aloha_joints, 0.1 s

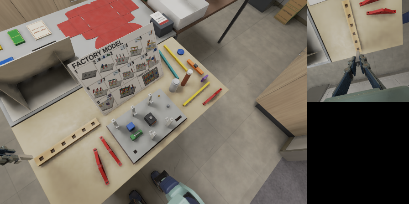R joints -40 44 -21 87 19 52 102, 532 247 200, 0 1 -100, -100 -1 0, 13. Torso joints 455. Base. Camera 251 -55 741, 24 -32 -92, -63 -77 10
[-0.696, 0.762, -0.361, 1.524, 0.327, 0.911, 1.786, 0.09, 0.455, 0.000, 0.000, 0.000]

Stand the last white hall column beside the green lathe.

[-0.698, 0.752, -0.365, 1.515, 0.321, 0.933, 1.791, 0.00, 0.455, 0.000, 0.000, 0.000]
